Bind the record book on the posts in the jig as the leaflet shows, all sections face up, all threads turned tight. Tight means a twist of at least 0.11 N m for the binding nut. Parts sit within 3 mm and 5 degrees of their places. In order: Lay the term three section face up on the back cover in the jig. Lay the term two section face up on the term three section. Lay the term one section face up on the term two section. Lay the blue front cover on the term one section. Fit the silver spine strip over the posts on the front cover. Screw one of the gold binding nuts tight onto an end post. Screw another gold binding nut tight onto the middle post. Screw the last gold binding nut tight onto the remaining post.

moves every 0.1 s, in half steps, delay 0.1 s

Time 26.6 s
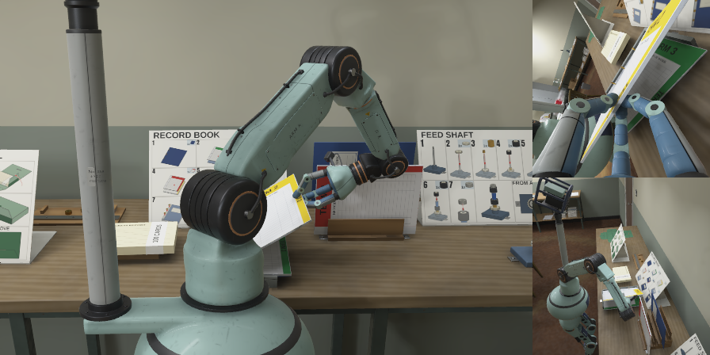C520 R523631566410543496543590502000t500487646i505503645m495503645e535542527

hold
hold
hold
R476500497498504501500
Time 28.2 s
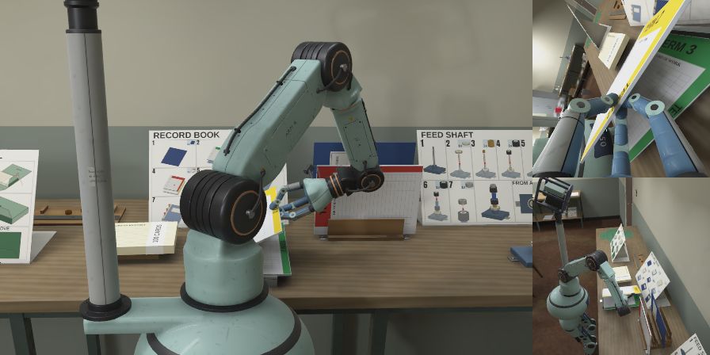C520 R509639564409543500543591499000t500488646i505503645m495503645e531540529

R516526500
R513530500
R512536498
R510538499
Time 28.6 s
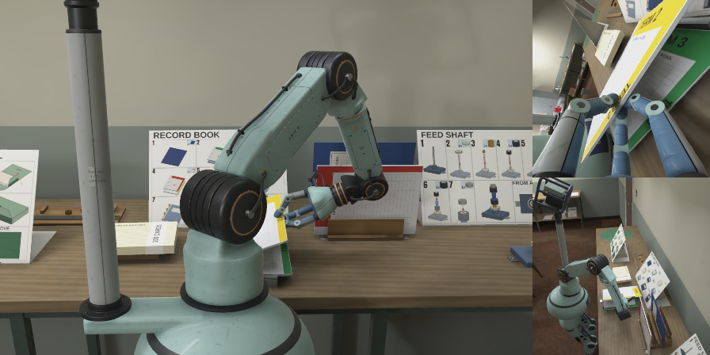C520 R512645564409542500542591499000t500488646i505503645m495503645e534545530

R506540500
R503536500
R502534499
R499532498
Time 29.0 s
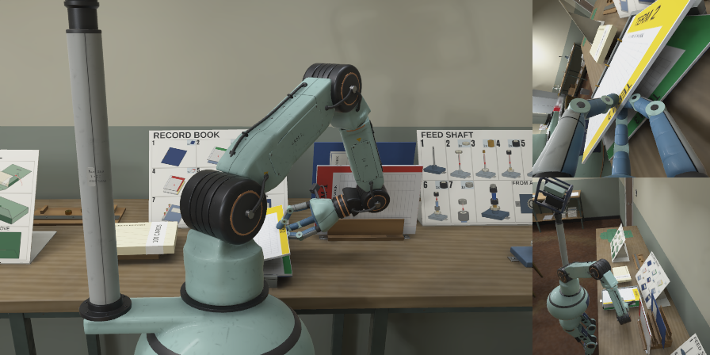C520 R513653564409542500542591499000t500488646i505503645m495503645e537551533

R496528498
R496518498m530482471
R497506500
hold
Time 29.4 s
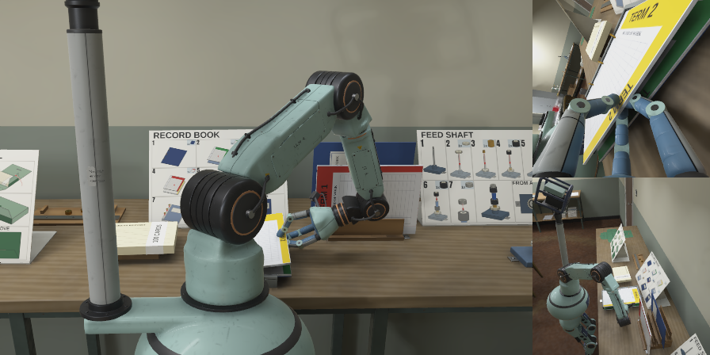C520 R513658564409542500542591499000t500489645i505504646m496504645e539556534

hold
Rt500522486i473483475m526483475
R499500498t500508494i489492489m510492489
R500500500t500491500i510504499m490504499
R503500500t500485501i517509501m482508501
R516502500t500484503
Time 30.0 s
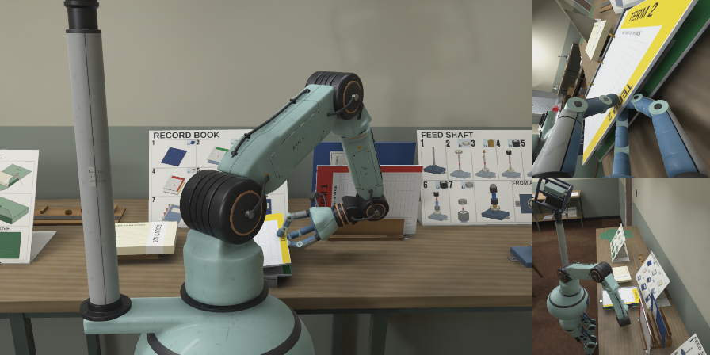C520 R513658564409542500542591499007t500485644i508506644m492506644e539556534

R531502500t500491502i514507503m486507503
R537490500503500497500t500498501i509504501m491504501
R537472500506496495500t500501500i505501501
R534460500512490490500i500499500m498500500
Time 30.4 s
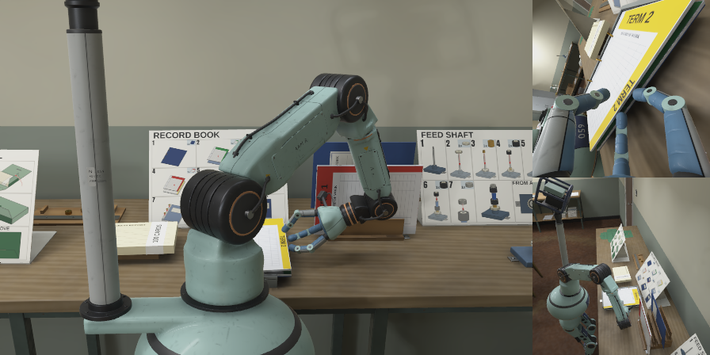C520 R519657564410543500543590500040t500473647i525514647m475515647e541557533

R528456499518484484500i497499500m502499500
R530452498521478482500m504498500
R533452498521478482500
R535452501520476480500i499499500
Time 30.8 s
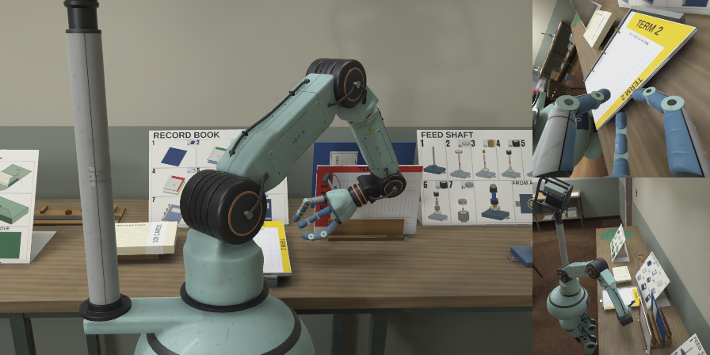C520 R526647564416553496552583518038t500474647i523514647m476514647e539548529

R537452503520476480500
R536452506520476480500
R537452510520474480500
R536454514517474480500
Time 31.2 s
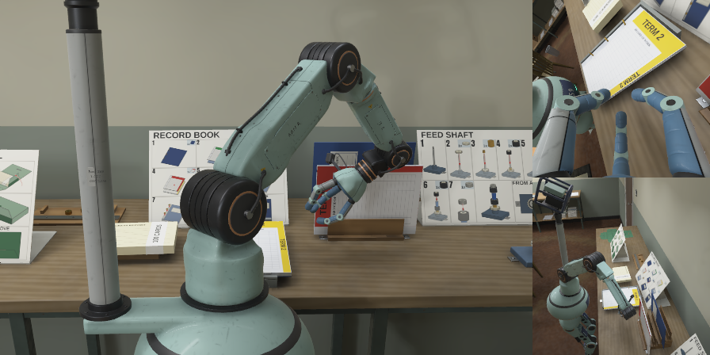C520 R535637565426566491558571541036t500474647i522513647m477513647e534539525

R535454517517474480500
R535452517519474479500
R535452520519476479500
R535454523517476480500
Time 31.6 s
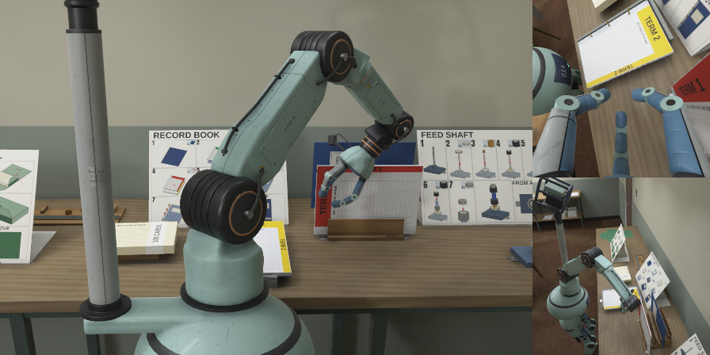C520 R543627568439578488558555561036t500474647i522513647m478513647e530534523

R536456524517474480500
R535458526519474479500
R533460527519476479500
R535460528517476480500
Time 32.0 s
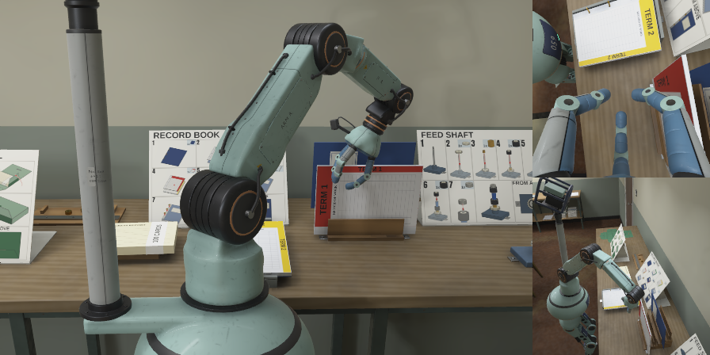C520 R551618574453588489551537577036t500474647i522513647m478513647e527530522

R536464530519476479500
R534468531520476480500
R534470531520476480500
R537472531519476479500
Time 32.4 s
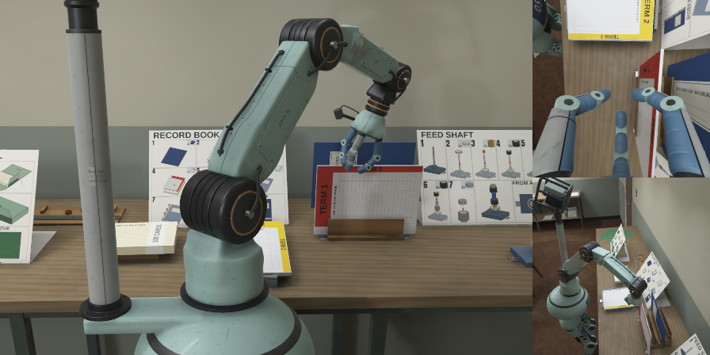C520 R559611581468595495540518590036t500474647i522513647m478513647e524528521

R537476531519474479500
R536482533519474479500
R534486534517476480500
R533490532517476480500
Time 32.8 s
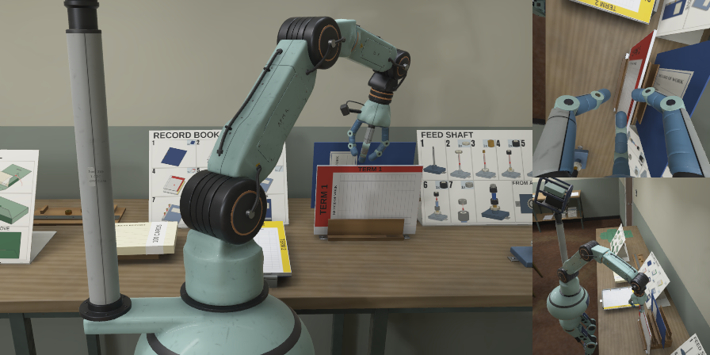C520 R568606588482598504523500597036t500474647i522513647m478513647e523527521

R529496528519474479500
R522502523517476480500
R514506517514478483500
R509506511511482485500
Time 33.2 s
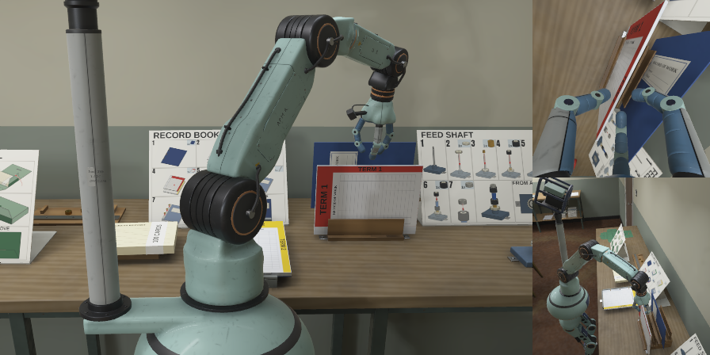C520 R574606594495599514504486599036t500474647i522513647m478513647e522526521

R505506503508488491500
hold
R500502500502500499500
R498500501502500499500
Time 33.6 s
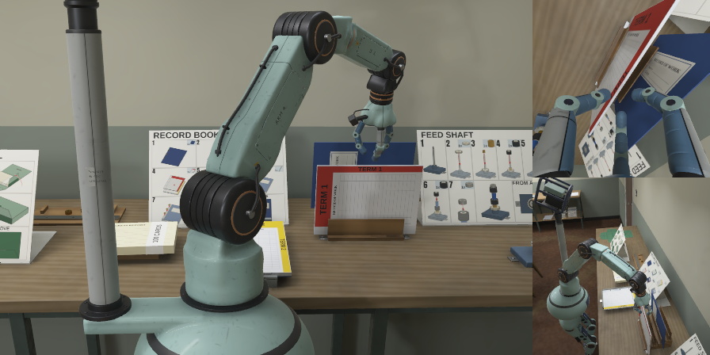C520 R575607595499598519495481598036t500474647i522513647m478513647e521524519

hold
hold
hold
R498516507500502500500t500505500i495497500m505497500
R496534511
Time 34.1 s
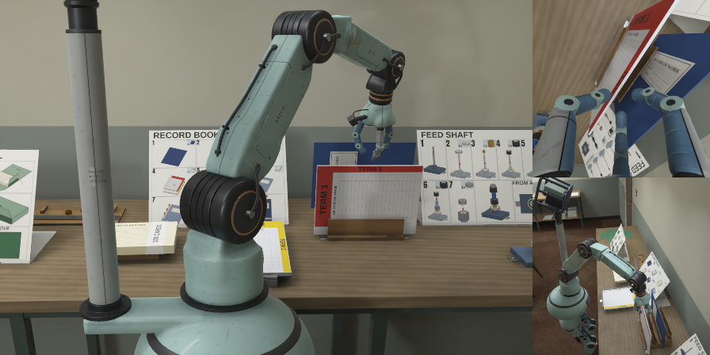C520 R575607595499598519495481598036t500474647i522513647m478513647e520524519

R496542511t500505500i495497500m505497500
R500540506t500505500i495497500m505497500
R500536500t500505500i495497500m505497500
R500530500t500505500i495497500m505497500
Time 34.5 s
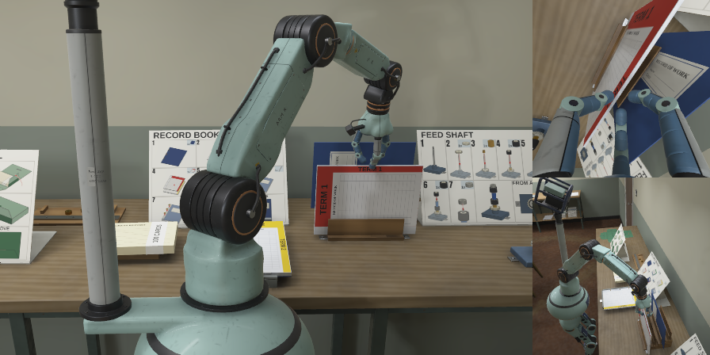C520 R574615597499598519496481598024t500480647i517510647m483510647e521526522

R500518500t500505500i494497500m505497500
Rt500505500i494497500m505497500
R500500500t500505500i494497500m505497500
Ri494496499m506497499
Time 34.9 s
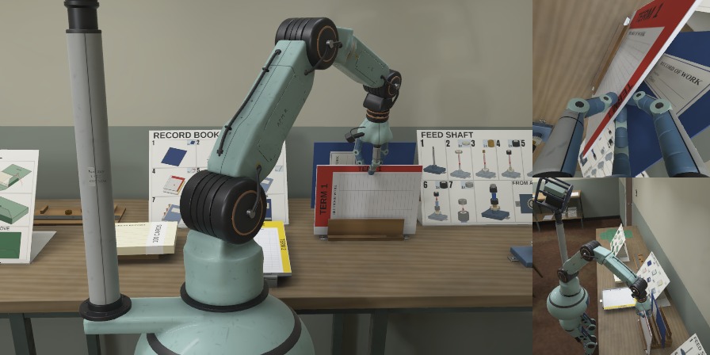C520 R574619597499598519496481598010t500486647i511506647m489506647e522527522

Rt500500499i494496499m506496499
Rt500503499i497497498m503498498
Rt500514493i485490489m514491490
Rt500524486i474484477m525485478
